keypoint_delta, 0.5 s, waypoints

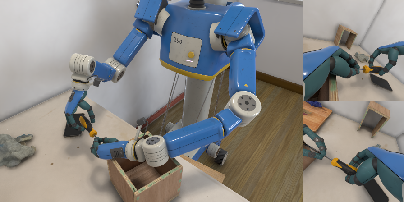R -243 581 643, 37 93 -6, -79 29 -54, 31, tips 14 23 124, 24 68 125, 6 70 125. L -178 584 558, -52 38 76, 83 2 56, 0, tips 15 -41 124, 23 -51 124, 6 -53 125. Base. Camera 1443, 0 59 81, 100 0 0

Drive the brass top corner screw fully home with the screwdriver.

R572512554360527401347434392t502494500i500510500m500507500 L501511501501490505494491500t500494498i500501499m500503499 B501500500
